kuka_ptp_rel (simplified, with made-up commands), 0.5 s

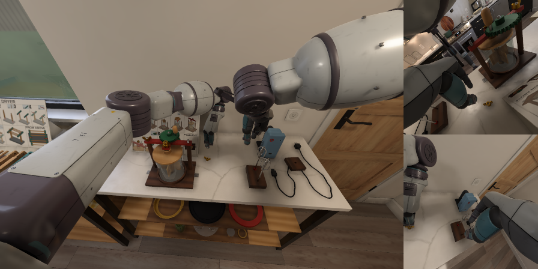R joints 133 40 -119 131 75 -93 132, 551 -154 317, 0 0 -100, 70 -71 0, 10, tips 21 36 154, 23 80 155, 9 54 93. L joints 95 8 -99 53 115 -113 -143, 694 0 143, -9 2 -100, 97 -20 -9, 10, tips 22 -37 153, 23 -79 155, 8 -54 93. Torso joints 547. Base. Head 4 41. Camera 141 5 675, 76 5 -65, 6 -100 0

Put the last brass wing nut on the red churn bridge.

R: GRIP(10.4)
L: PTP_REL {A1 -1.12, A2 -2.08, A3 -1.78, A4 -1.25, A5 -2.91, A6 -0.20, A7 -6.21}
